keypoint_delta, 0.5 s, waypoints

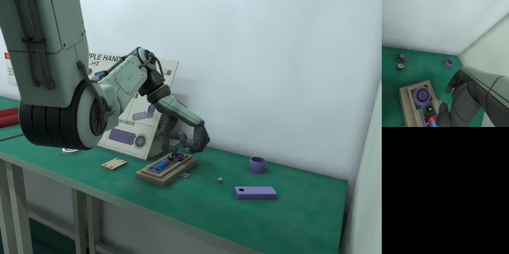R -3 313 751, 0 99 -13, 100 0 4, 17, tips 22 31 129, 23 81 130, 8 52 89, -13 49 80. Camera 368, 2 30 95, 100 -5 0

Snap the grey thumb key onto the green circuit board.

R520504493538494460533493504t500500500i500500500m499500500r500500500
